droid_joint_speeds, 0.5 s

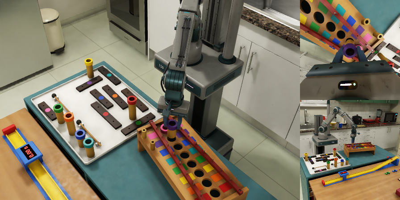R joints -43 31 -7 98 4 51 2, 472 320 208, 0 -1 -100, 54 -84 1, 41. Torso joints 551. Base. Camera 1129 943 1181, -48 -55 -68, -75 66 0

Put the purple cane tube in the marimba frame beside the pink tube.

[0.00, 0.02, 0.01, 0.01, 0.00, -0.03, -0.01, 0.72, 0.000, 0.000, 0.000, 0.000]
